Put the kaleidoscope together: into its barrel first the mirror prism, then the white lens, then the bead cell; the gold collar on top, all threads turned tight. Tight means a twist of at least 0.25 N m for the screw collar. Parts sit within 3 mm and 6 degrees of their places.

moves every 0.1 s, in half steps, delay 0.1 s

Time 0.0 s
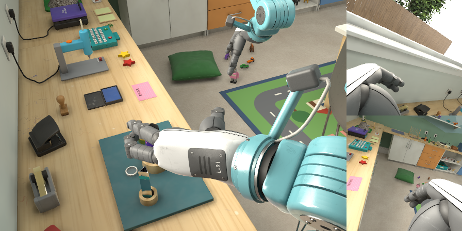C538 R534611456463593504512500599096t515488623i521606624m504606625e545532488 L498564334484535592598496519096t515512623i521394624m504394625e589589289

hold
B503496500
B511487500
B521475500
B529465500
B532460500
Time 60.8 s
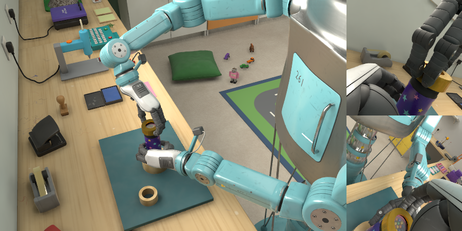C538 R475644429500600501558501418048t514516624i524578625m507578625e509584493 L476663427475538589596500527040t515481624i521426625m504425625e573641353

R499502503498602501500e537474574
R498502501500588500500
R498502501500580500500t503518497e516464533
R499502503497576499500
R501502502497572499500
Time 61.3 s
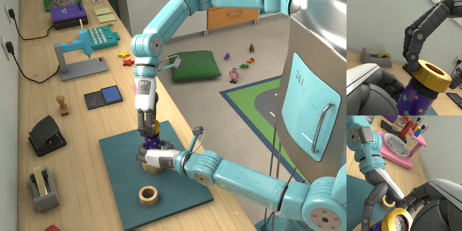C538 R475644429500600501467501406048t515516624i524578625m507578625e518576511 L476663427475538589596500527040t515481624i521426625m504426625e573641353

R501502502500570500500
R501502502502578499500e498506497
R500504500500586500500
R500504500500594500500
R500502500500606500500
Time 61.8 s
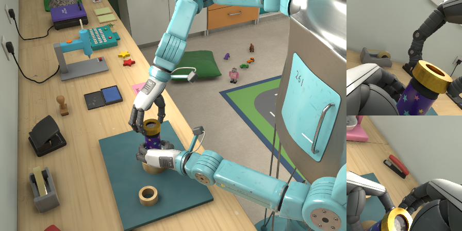C538 R476644429501600500418501443048t515516624i524578625m507578625e517578510 L476663427475538589596500527040t515481624i521426625m504426625e573641353

R498502501500614500500e462528425
R500504500500616500500
R501502502502598499500
R501502502502556499500
hold
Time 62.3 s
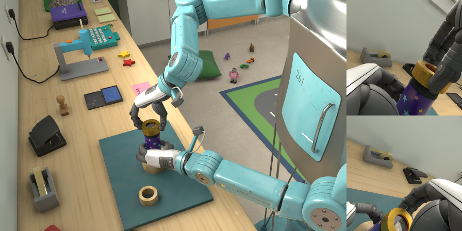C538 R475644429500600499406500534048t516515624i524578625m507578625e509586493 L476663427475538589596500527040t515482624i521426625m504426625e573641353

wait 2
Rt501515498i499492499m499493499
Rt500506500i500497500m500497500
Rt500499500i500501500m500501500
R500502500500492500500t500499500
R500502500500454500500t500499500i500502500m500502500e510482539
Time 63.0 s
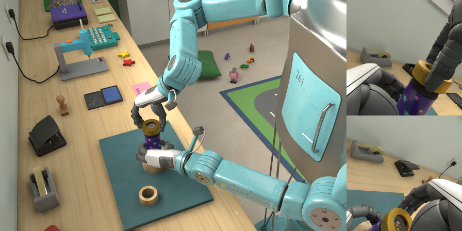C538 R475644429500600499409500541050t516514624i524579625m507579625e509586491 L476663427475538589596500527040t515482624i521426625m504426625e573641353

R500502500500412500500t500498500i500502500m500503500
R501500502500392500500t500497500i500503500m500503500
R500498500500388500500e538468580
R502498499500392500500
R500498500498400501500t499500500e522462538
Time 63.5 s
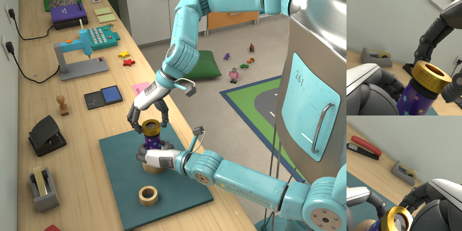C538 R476645429501600501408501462057t516511624i524582625m507582625e516579509 L476663427475538589596500527040t515482624i521427625m504426625e573641353

R500498500497410499500
R497496499497422499500
R497498499498432501500
R497498499498434501500
R499500498500430500500e486504481
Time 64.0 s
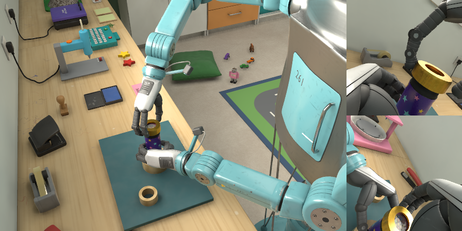C538 R475645429500600501457501410057t515511624i524582625m507582625e517573510 L476663427475538589596500527040t515482624i521427625m504426625e573641353

R499500498500428500500
R501498497498422501500
R502498499498408501500
R502500499500394500500e462522420
R502502499500388500500
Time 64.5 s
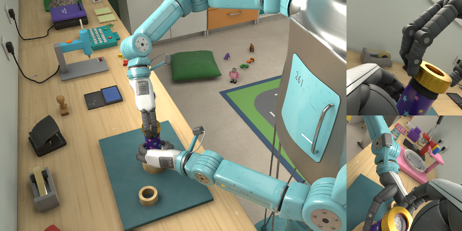C538 R475644429500600501529501404057t515511624i524582625m507582625e510580498 L476663427475538589596500527040t515482624i521427625m504426625e573641353

R502500499500386500500
R502502499501386502500e470504384
R500502500501386502500
R500500500501386502500
R500502500504386502500e494490404
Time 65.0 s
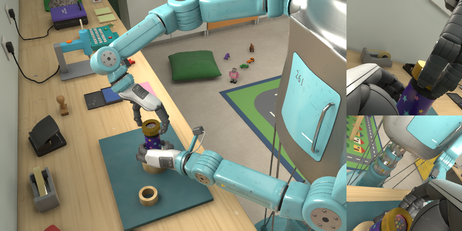C538 R476644429500600499597499476057t515511624i524582625m507582625e504581470 L476663427475538589596500527040t515482624i521427625m504426625e573640353

R498500501502386503500
R497500502502396503500
R498500501503436501500
R498500501503476501500
hold
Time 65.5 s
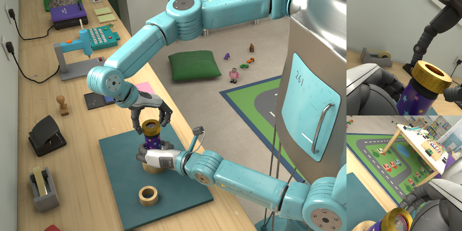C538 R476644429500600500586500551057t515511624i524582625m507582625e503579460 L476663427475538589596500527040t515482624i521427625m504426625e573641353

hold
Rt500501500i500499500
Rt500505500i500495500m500495500
hold
Rt500505500i500495500
Rt500499500i500495500m499500500
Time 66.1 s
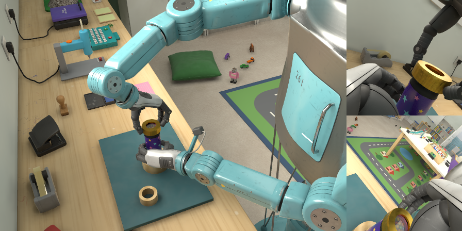C538 R475644429500600500585500553050t515513625i524578625m507579625e503579459 L476663427475538589596500527040t515482624i521427625m504426625e573641353

Rt500503500i499498500m499498500
R500500500500508500500t501510499i499496500m500495499
R500500500498546501500t501518497i499494499m500492498e498500515
R500500500498588501500t501518497i499492499
R498500501500608500500t501518497i499490498m500491498
R500500500499612498500m500490498e502508579
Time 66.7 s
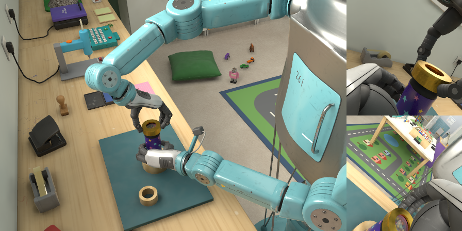C538 R475645429499600500599501513048t515516624i524578625m506579625e503581466 L476663427475538589596500527040t515482624i521427625m504426625e573641353

R500500500500614500500t502517497
R500500500500614500500
R499500503499614498500e525496616
R498500501497614499500
R498500501498614501500
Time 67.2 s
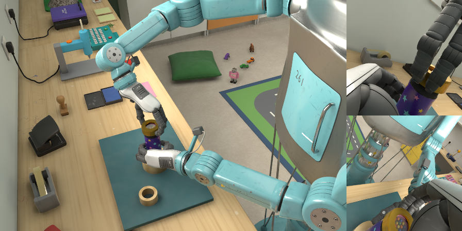C538 R475645429500600501570501429047t515515624i524577625m507578625e507581488 L476663427475538589596500527040t515482624i521426625m504426625e573641353

R498500501500610500500e542476589
R498498501500594500500e528462560
R498500501498578501500
R500500500499570503500e513458525
R501500502501566502500
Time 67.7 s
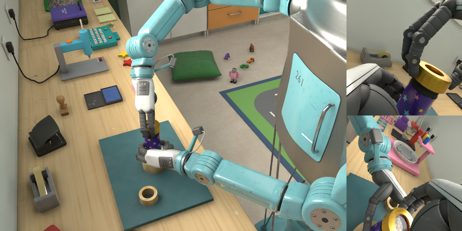C538 R475645429501600500481501402047t516515624i524577625m507578625e516572508 L475663427475538589596500527040t515481624i521426625m504426625e573641353

R503500501500562500500e507482512
R503500501499562498500
R500500500499564498500
R500500500500574500500
R498500501500584500500
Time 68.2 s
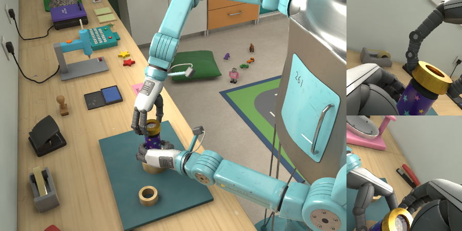C538 R476645429501600500430501428047t516515624i524577625m507578625e516572510 L476663427475538589596500527040t515482624i521427625m504426625e573641353

R498500501500596500500
R500500500500606500500e468526442
R500500500500612500500
R500502500500614500500e463524410
R500500500502590499500
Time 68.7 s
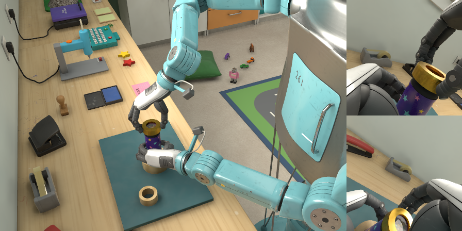C538 R475645429500600499401500512047t516515624i524577625m507578625e509580495 L476663427475538589596500527040t515482624i521427625m504426625e573641353

R500500500502544499500
R501500502502512499500
hold
hold
Rt500514498i499493499m499493499
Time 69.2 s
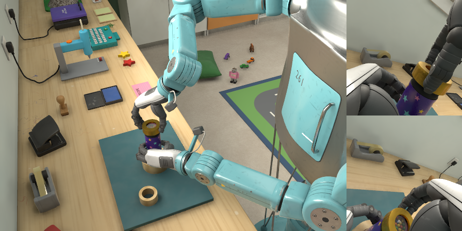C538 R475645429500600500409500541047t516515624i524577625m507578625e507581489 L476663427475538589596500527040t515482624i521427625m504426625e573641353

Rt500505500i500498500m500498500
Rt500499500i500501500m500501500
R500500500500492500500t500499500i500501500
R500500500500454500500t500498500i500502500m500502500
R498500501500414500500t500498500i500502500m500502500e526478576
R499500503498392501500t500497500i500503500m500503500
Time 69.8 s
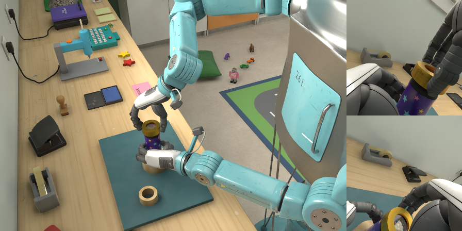C538 R475645429501600500401501511053t516512624i524580625m506580625e510579497 L476663427475538589596500527040t515482624i521427625m504426625e573641353

R501498502498388501500e539470582
R502500499500392500500t500499500
R502500499499400498500t499500500e521460537
R500498500497414499500
R497496499497430502500
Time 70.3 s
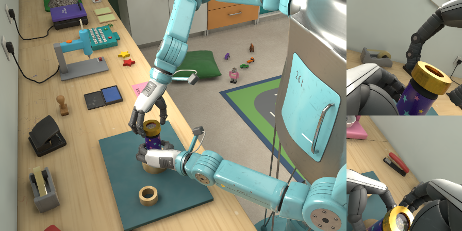C538 R476645429501600501431501427057t515510624i524582625m506582625e516571510 L476663427475538589596500527040t515482624i521427625m504426625e573641353

R497498499498440501500
R496500500500442500500e492484486
R497500499500440500500
R500500500500436500500
R503500501500432500500i499501500
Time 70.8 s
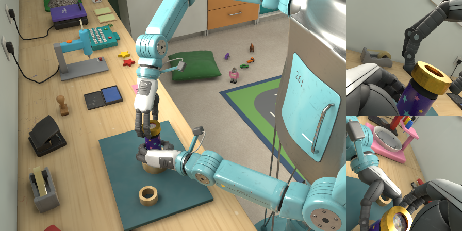C538 R475645429501600501480501402057t515510624i524582625m506582625e515571507 L476663427475538589596500527040t515482624i521427625m504426625e573641353

R502498499498424501500e483532468
R502500499500408500500
R501500497500394500500
R502502499500388500500e464520405
R502500499498386501500
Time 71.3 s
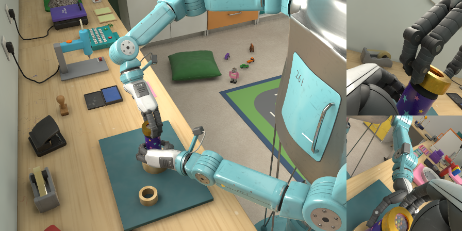C538 R475645429500600500552500414057t515510624i523583625m506582625e510578497 L476663427475538589596500527040t515482624i521427625m504426625e573641353

R500500500501386502500
R500502500501386502500e479500383
R500500500502386503500
R498498501502386503500
R498500501504386502500e502488428
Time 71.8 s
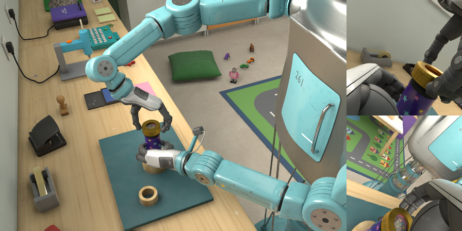C538 R476645429500600499599500510057t515510624i523583625m506582625e503579465 L476663427475538589596500527040t515482624i521427625m504426625e573641353

R498500501504402502500
R498500501502444503500
R499500503501482502500
hold
R498500501
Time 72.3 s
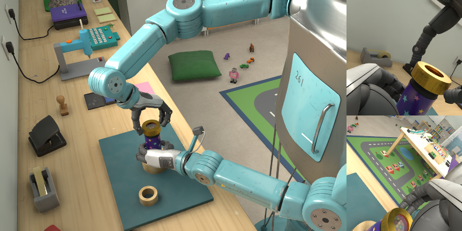C538 R476645429500600500585500553057t515510624i523583625m506582625e503577459 L476663427475538589596500527040t515482624i521427625m504426625e573641353

Rt500502500i500498500m500498500
Rt500505500i500495500m500495500
Rt500505500
R499500498t500505500i500495500m500495500
Rt500499500i500495500m500501500
Rt500502500i500499500m500499500
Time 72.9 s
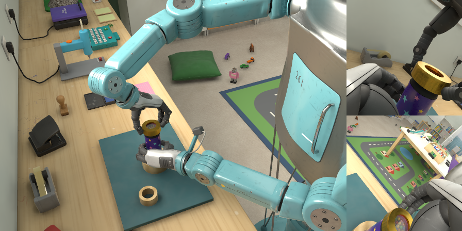C538 R475645429500600500585500553050t515513625i524578625m506579625e503577459 L476663427475538589596500527040t515482624i521427625m504426625e573641353

R498500501500504500500t500509499i500497500m500496499
R498500501500538500500t501516498i500494499m500492498
R500500500500580500500t501518497i499492499m500491498
R498502501500606500500t502518497i499490499m499490498e499508550
R498500501500612500500
